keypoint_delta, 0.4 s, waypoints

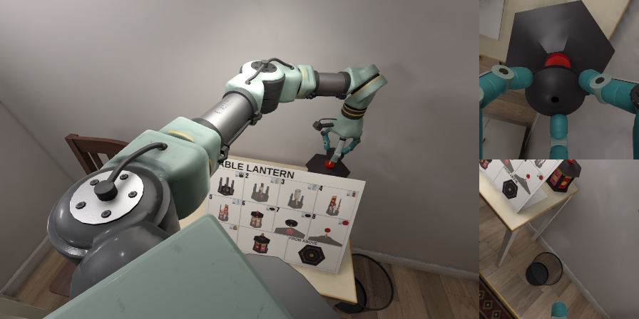R 439 298 -70, -21 52 83, 97 -2 26, 142, tips 0 -82 147, 71 41 147, -71 41 147. L 310 509 507, 0 100 0, -60 0 80, 48, tips 0 28 146, 29 -18 146, -28 -17 146. Base. Head 52 47. Camera 715, 0 73 68, 100 0 0

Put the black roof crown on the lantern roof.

R500500500499500500499500500 L498520502509501489491501512t499491497i487507496m516506495 B500500500
